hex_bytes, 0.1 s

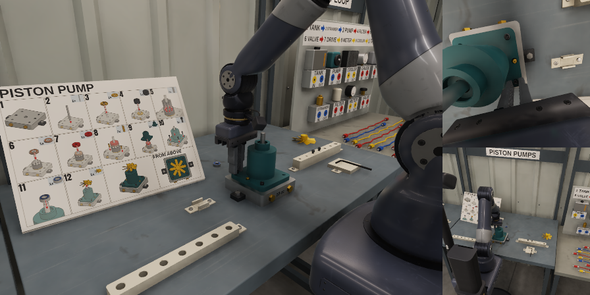R 41 296 663, 0 100 0, -66 0 -75, 14. Base. Camera 352, 0 34 94, 100 -1 0

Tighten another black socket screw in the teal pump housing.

80180A809803802572C90800800800
